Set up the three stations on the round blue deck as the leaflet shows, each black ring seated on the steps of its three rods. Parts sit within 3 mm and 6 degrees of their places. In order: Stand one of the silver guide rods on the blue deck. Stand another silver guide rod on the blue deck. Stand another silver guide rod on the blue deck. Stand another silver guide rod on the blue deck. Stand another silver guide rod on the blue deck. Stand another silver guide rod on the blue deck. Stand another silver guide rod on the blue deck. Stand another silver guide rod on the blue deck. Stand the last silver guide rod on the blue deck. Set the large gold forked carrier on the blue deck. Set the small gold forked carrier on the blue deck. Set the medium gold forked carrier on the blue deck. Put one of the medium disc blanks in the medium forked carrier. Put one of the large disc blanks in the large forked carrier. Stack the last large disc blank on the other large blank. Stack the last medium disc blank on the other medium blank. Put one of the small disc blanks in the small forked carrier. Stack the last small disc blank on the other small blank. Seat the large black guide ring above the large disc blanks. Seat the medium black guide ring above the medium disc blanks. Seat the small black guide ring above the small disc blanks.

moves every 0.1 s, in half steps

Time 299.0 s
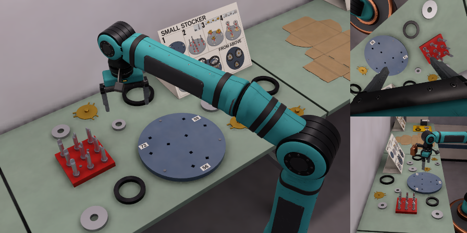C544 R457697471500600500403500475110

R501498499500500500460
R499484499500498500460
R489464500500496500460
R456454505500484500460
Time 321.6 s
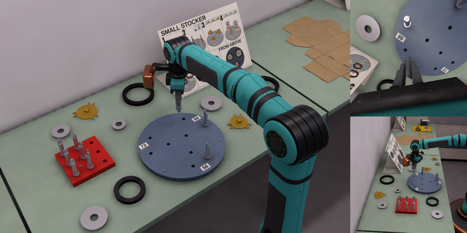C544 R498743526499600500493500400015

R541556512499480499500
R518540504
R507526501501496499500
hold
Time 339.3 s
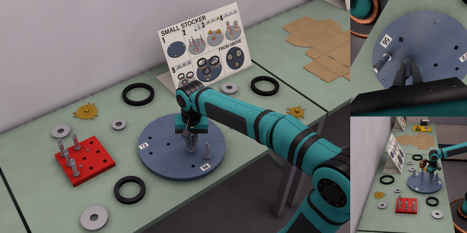C544 R507757483500600500400500501015

hold
hold
hold
hold
R500498500500500500521
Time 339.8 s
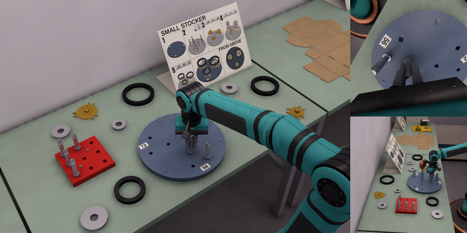C544 R507758483500600500400500501015

hold
hold
hold
R501496499
R501476499
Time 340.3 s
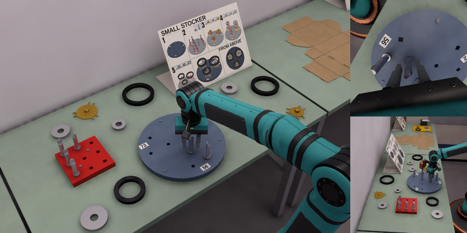C544 R507758484500600500400500501036

R500446497
R497404497
R491368497500498500500
R475346500500492500500
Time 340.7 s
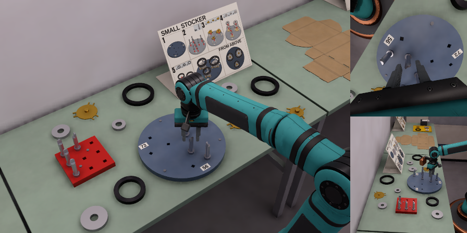C544 R507746484500600500400500501036

R449342500500484500500
R408372505500474500500
R370412507499464499500
R340452508499454499500
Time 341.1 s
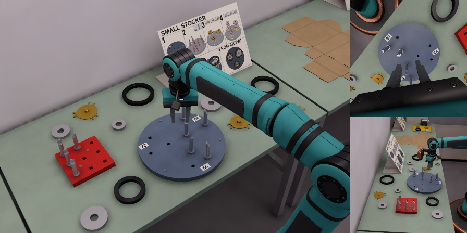C544 R495725484500600501401500489036

R325478507499450499500
R318492506500448500500
R316498507499448501500
R315500508499448501500
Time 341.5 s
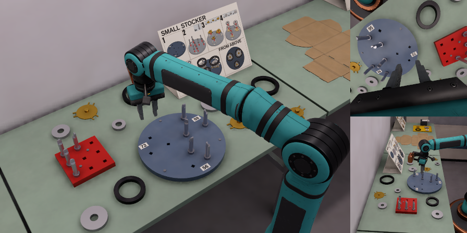C544 R467722486501600500407501462036

R315500508499448501500
R315500508500446503500
R315500508500446503500
R316502507500446503500
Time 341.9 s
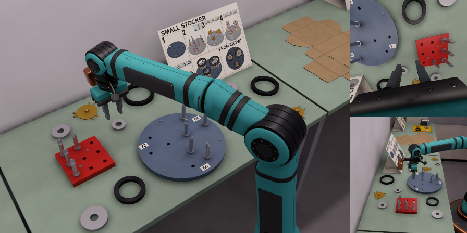C544 R438722488501600500422501438036

R318508508499448501500
R330536507499452501500
R350570507499458501500
R390614504500468503500
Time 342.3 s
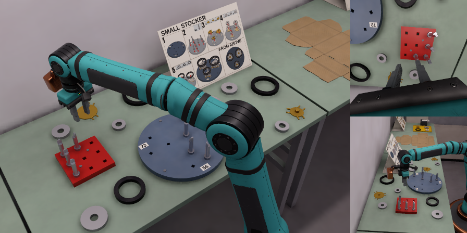C544 R411726489501600500441500419036

R429642503500480503500
R465648499
R484634499
R496604499500498500500
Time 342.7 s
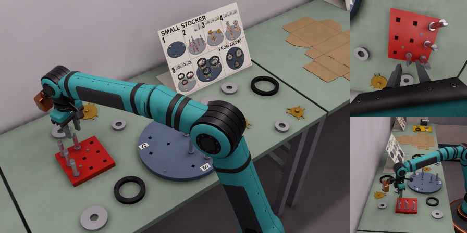C544 R402748489500600500449500414036

R501572499
R501542499
R501524499
hold
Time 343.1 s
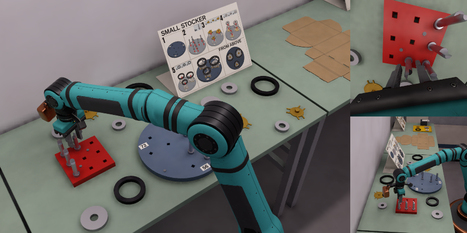C544 R402758489500600500449500414036

hold
hold
hold
R504498499501500501464
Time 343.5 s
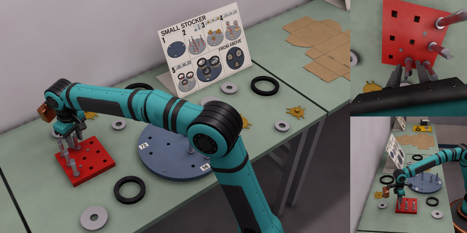C544 R402759489500600500449500414036

hold
hold
R501496499500500500500
R501492499
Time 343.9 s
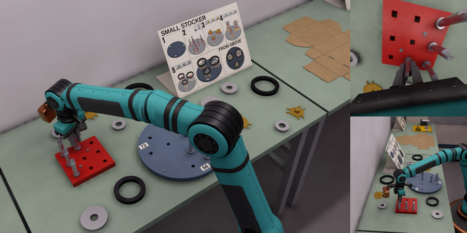C544 R402759489500600500449500414015

R501474499
R504448499
R511410500500506500500
R523384503500514500500
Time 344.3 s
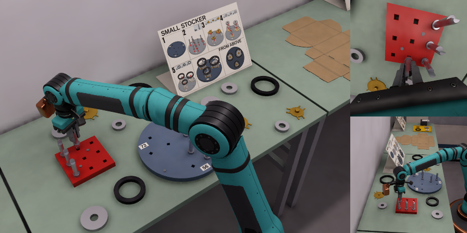C544 R402751489500600500448500415015

R551396508500532500500
R579424514500550500500
R599460516500564500500
R610478519500572500500
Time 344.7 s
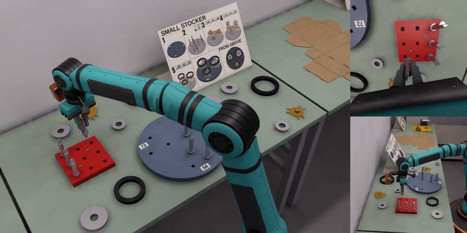C544 R414740492500600500427500432015

R613490519500574500500
R613494519500576500500
R615496520501576499500
R615496520501576499500
